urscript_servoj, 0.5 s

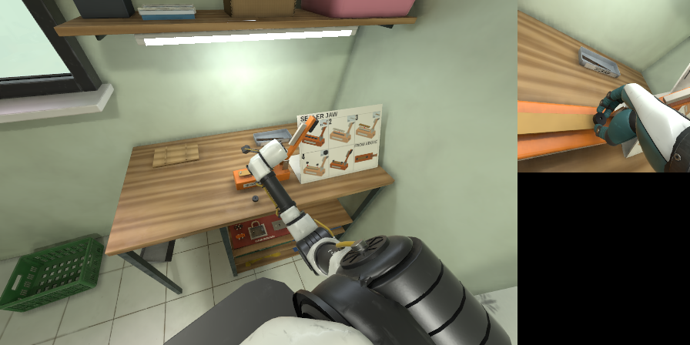R joints 18 20 96 -12 -80 46, 517 -431 883, 10 -9 -99, 68 -72 14, 19, tips 15 29 124, 24 63 125, 6 62 124, -10 40 60, -21 40 54. Torso joints 348. Base. Head -34 45. Camera 75 -49 1450, 56 -39 -73, -56 -83 2
servoj([0.3107, 0.3450, 1.6783, -0.2120, -1.3938, 0.7986])
rq_move(206)
set_thumb([0.015, 0.029, 0.124])
set_index([0.024, 0.063, 0.125])
set_middle([0.006, 0.062, 0.124])
set_ring([-0.010, 0.040, 0.060])
set_little([-0.021, 0.040, 0.054])
set_torso([0.348])
set_base([0.000, 0.000, 0.0000])
set_head([-0.5947, 0.7870])

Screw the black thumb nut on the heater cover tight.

servoj([0.7126, 0.1476, 1.0408, -0.6863, -1.8278, 1.6114])
rq_move(245)
set_thumb([0.018, 0.049, 0.118])
set_index([0.023, 0.054, 0.122])
set_middle([0.006, 0.054, 0.121])
set_ring([-0.011, 0.042, 0.056])
set_little([-0.021, 0.041, 0.052])
set_head([-0.5921, 0.7879])
